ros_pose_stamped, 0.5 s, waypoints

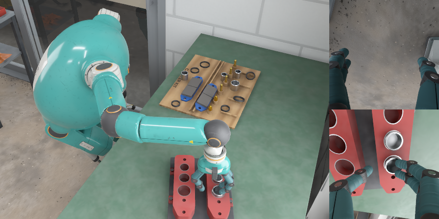R 425 -671 924, 4 -1 -100, 99 -13 4, 42, tips 0 -31 146, 12 29 145, -12 28 145. L 85 354 216, 0 0 -100, 0 -100 0, 126, tips 0 75 145, 12 -74 147, -12 -74 147. Base. Camera 242 -1272 1812, 5 73 -68, 100 -7 0
right_pose: {position: {x: 0.4248, y: -0.6705, z: 0.9236}, orientation: {x: 0.751, y: 0.660, z: 0.010, w: 0.019}}
right_gripper: {position: 0.0417}
right_thumb: {thumb_x: 0.0000, thumb_y: -0.0306, thumb_z: 0.1456}
right_index: {index_x: 0.0115, index_y: 0.0286, index_z: 0.1447}
right_middle: {middle_x: -0.0115, middle_y: 0.0280, middle_z: 0.1448}
left_pose: {position: {x: 0.0846, y: 0.3539, z: 0.2164}, orientation: {x: -1.000, y: 0.000, z: 0.001, w: 0.002}}
left_gripper: {position: 0.1261}
left_thumb: {thumb_x: 0.0000, thumb_y: 0.0751, thumb_z: 0.1454}
left_index: {index_x: 0.0115, index_y: -0.0741, index_z: 0.1465}
left_middle: {middle_x: -0.0115, middle_y: -0.0741, middle_z: 0.1465}
base: {forward: 0.0000, left: 0.0000, turn_left: 0.000}

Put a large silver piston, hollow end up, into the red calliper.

right_pose: {position: {x: 0.4236, y: -0.6674, z: 0.9361}, orientation: {x: 0.750, y: 0.662, z: -0.003, w: 0.003}}
right_gripper: {position: 0.0629}
right_thumb: {thumb_x: 0.0000, thumb_y: -0.0386, thumb_z: 0.1456}
right_index: {index_x: 0.0115, index_y: 0.0413, index_z: 0.1482}
right_middle: {middle_x: -0.0115, middle_y: 0.0428, middle_z: 0.1484}
left_pose: {position: {x: 0.0851, y: 0.3535, z: 0.2171}, orientation: {x: -1.000, y: 0.000, z: 0.001, w: 0.002}}
base: {forward: 0.0000, left: 0.0001, turn_left: 0.000}
